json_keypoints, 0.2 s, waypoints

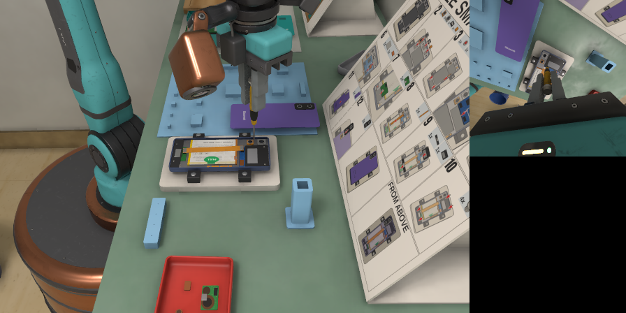R 485 -173 984, 0 0 -100, 86 -51 0, 15. Camera 679 -702 1364, -30 69 -66, 93 37 -3
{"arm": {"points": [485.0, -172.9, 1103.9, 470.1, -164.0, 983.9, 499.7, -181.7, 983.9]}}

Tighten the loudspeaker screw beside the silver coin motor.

{"arm": {"points": [467.5, -178.3, 1104.9, 457.3, -179.3, 984.9, 477.2, -177.3, 984.9]}}
